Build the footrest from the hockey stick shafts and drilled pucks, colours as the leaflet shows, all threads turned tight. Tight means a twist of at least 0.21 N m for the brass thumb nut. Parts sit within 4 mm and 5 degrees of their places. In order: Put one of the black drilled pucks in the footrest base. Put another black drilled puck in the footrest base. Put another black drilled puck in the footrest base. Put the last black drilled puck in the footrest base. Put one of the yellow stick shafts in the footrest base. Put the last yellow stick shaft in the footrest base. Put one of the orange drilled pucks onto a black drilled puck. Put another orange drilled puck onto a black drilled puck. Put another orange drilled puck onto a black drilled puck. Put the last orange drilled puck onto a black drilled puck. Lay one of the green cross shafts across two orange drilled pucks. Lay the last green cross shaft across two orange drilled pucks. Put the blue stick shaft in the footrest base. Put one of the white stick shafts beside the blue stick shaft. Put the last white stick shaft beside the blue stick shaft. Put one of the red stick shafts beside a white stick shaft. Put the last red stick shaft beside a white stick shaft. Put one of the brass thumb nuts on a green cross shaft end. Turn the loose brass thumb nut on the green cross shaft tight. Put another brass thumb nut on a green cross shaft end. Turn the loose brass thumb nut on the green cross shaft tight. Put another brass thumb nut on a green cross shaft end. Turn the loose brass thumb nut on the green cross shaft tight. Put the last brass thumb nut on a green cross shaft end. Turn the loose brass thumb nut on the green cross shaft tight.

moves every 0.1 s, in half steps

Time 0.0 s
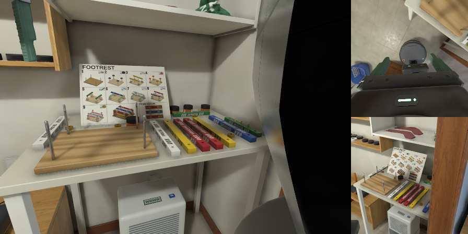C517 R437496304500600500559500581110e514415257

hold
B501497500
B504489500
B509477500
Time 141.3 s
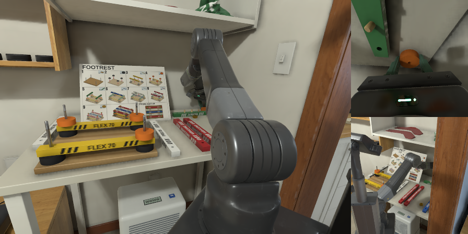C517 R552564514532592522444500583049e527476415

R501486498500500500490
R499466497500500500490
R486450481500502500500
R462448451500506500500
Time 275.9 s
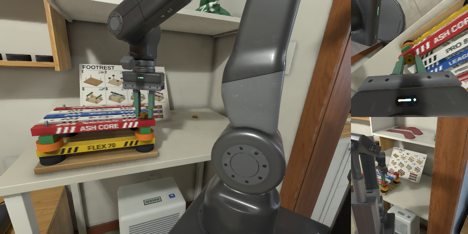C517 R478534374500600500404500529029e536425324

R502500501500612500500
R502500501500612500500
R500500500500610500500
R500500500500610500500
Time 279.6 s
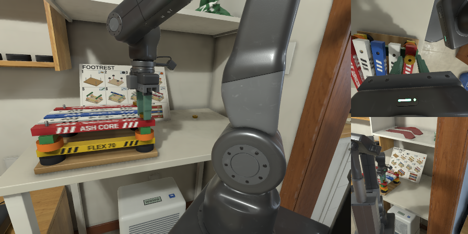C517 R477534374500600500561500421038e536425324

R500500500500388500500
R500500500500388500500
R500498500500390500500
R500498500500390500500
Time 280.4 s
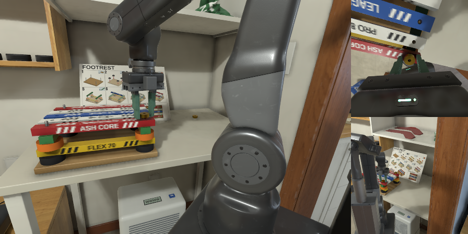C517 R478534374500600500571500570038e536425324

R500500500500388500500
R500500500500390500500
R502500501500390500500
R500500500500390500500
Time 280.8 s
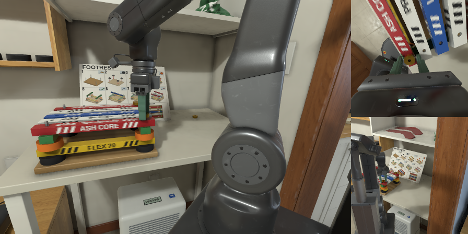C517 R478534374500600500494500600038e536425324

R500500500500390500500
R500500500502390501500
R500498500502388501500
R500498500500388500500
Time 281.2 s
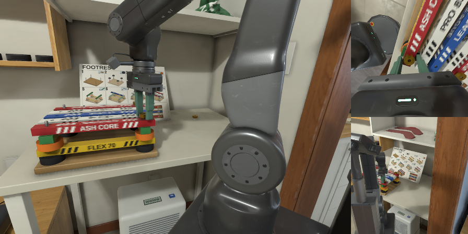C517 R477534374500600500421500562038e536425324

R500500500501390498500
R500500500500390500500
R501500498500390500500
R500500500500390500500
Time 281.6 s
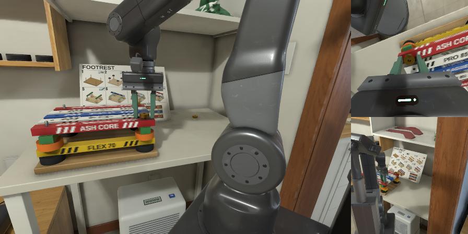C517 R477534374500600500402500482038e536425324

R500500500500414500500
R500500500500460500500
R502498501500490500500
hold
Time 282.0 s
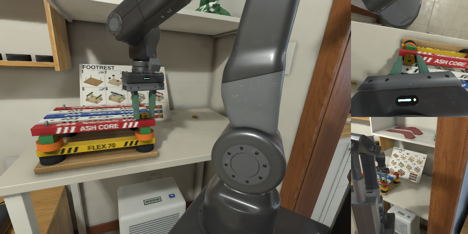C517 R478534374500600500416500446038e536425324

R500500500
R499500497500502500462
R501500498
hold
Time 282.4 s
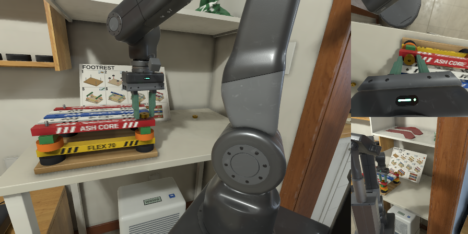C517 R478534374500600500416500446038e536425324

hold
hold
hold
R500500500500524500500
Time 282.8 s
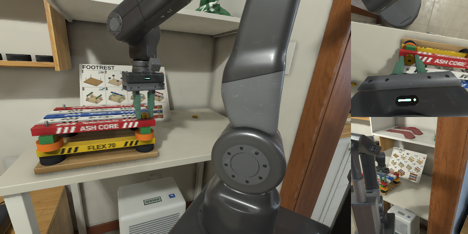C517 R478534374500600500414500448029e536425324

R500500500500570500500
R500500500500600500500
R500500500500608500500
R500500500500610500500
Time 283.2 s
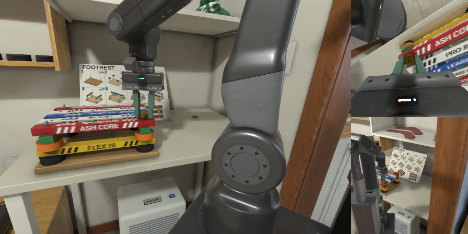C517 R478534374500600500402500520029e536425324

R500500500500612500500
R500500500500612500500
R500500500500610500500
R500500500500610500500
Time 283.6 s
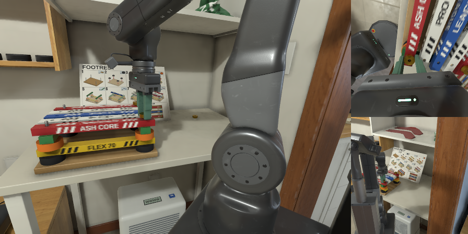C517 R478534374500600500450500587029e536425324

R500500500500612500500
R500500500500612500500
R500500500500610500500
R500500500500610500500
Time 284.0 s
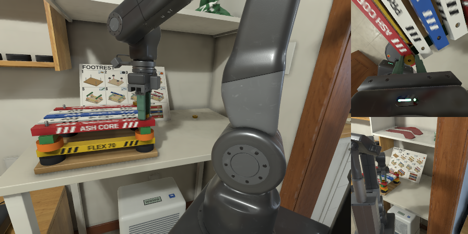C517 R478534374500600500532500595029e536425324

R500500500500610500500
R500500500500610500500
R500500500500612500500
R500500500500612500500
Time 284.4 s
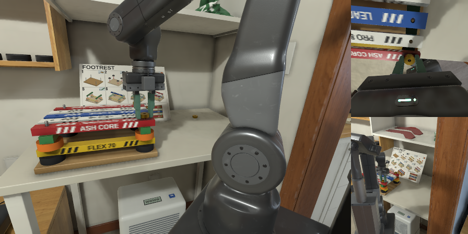C517 R478534374500600500592500539029e536425324

R500500500500610500500
R500500500500610500500
R500500500500610500500
R500500500500610500500
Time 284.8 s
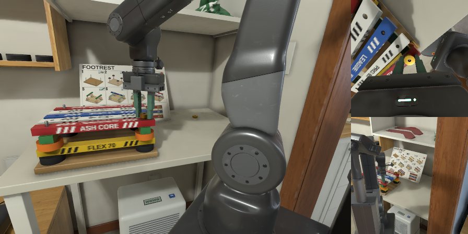C517 R478534374500600500590500457029e536425324

R500500500500612500500
R500500500500612500500
R500500500500610500500
R500500500500610500500
